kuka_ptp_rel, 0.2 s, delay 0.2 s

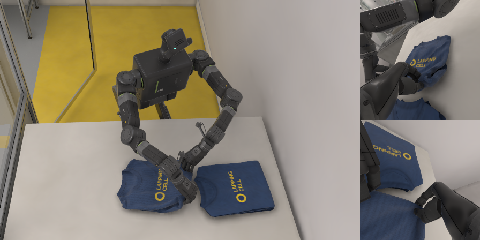R joints 90 19 -38 45 60 -81 -24, 734 -203 893, -2 -3 -100, 79 61 -4, 3, tips 15 29 124, 22 47 125, 7 48 125, -13 47 122, -28 49 109. L joints 99 4 -75 58 102 -67 -34, 589 -115 894, 0 -6 -100, -9 99 -6, 1, tips 14 -47 124, 21 -64 125, 4 -63 125, -13 -57 122, -28 -59 109. Torso joints 166. Base. Camera 1443 -754 2465, -55 36 -76, 47 88 8

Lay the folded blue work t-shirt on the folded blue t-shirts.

R: PTP_REL {A1 0.28, A2 -0.48, A3 -0.07, A4 -1.18, A5 -0.02, A6 0.33, A7 -0.43}
R: GRIP(0.0)
L: PTP_REL {A1 -0.13, A2 -0.22, A3 0.13, A4 -0.88, A5 0.19, A6 -0.19, A7 -0.69}
L: GRIP(0.0)
SET_base({forward 21.8, left 1.1, turn_left 4.04})
